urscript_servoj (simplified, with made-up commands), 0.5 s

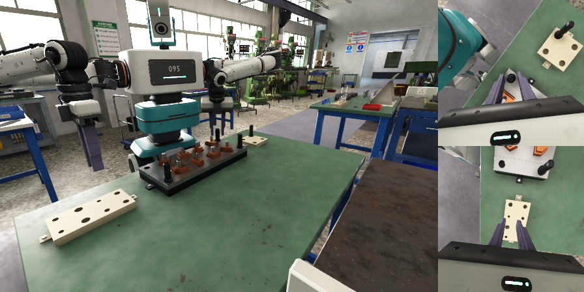R joints 95 77 -86 117 95 -97 -59, 380 -360 954, 0 0 -100, 99 17 0, 30. L joints 99 33 -103 130 -72 89 60, 235 145 902, -27 19 -95, 57 82 0, 36. Torso joints 340. Base. Camera 966 -387 1184, -75 55 -36, 60 80 -2
right: servoj([1.6570, 1.3381, -1.5047, 2.0432, 1.6533, -1.6948, -1.0325])
right: rq_move(196)
left: servoj([1.7276, 0.5714, -1.7908, 2.2739, -1.2647, 1.5449, 1.0474])
left: rq_move(183)
set_torso([0.340])
set_base([0.000, 0.000, 0.0000])

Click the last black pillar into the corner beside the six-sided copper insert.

left: servoj([1.8124, 0.6006, -1.6978, 2.2744, -1.1224, 1.6211, 1.0335])
